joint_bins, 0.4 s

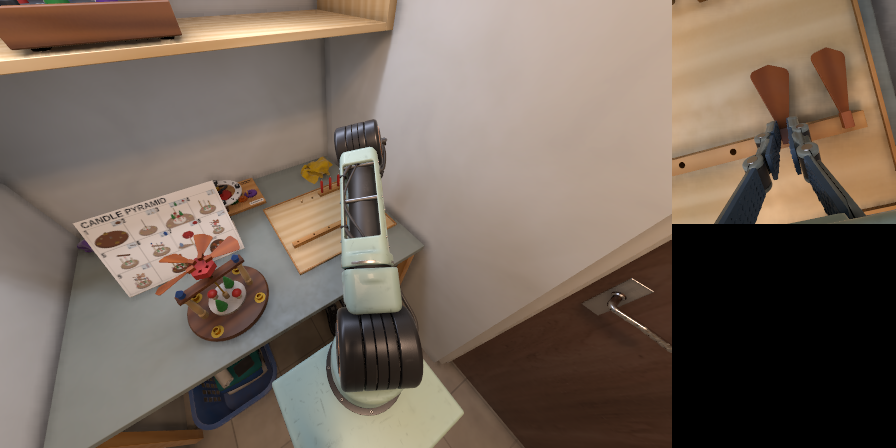R joints 29 65 -18 72 42 38 -67, 572 -384 59, 26 0 -96, -2 -100 -1, 11. Torso joints 435. Base. Camera -13 93 789, 57 -35 -74, -53 -85 0

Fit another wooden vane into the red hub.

123 114 122 135 124 135 140 15 128 128 128 128
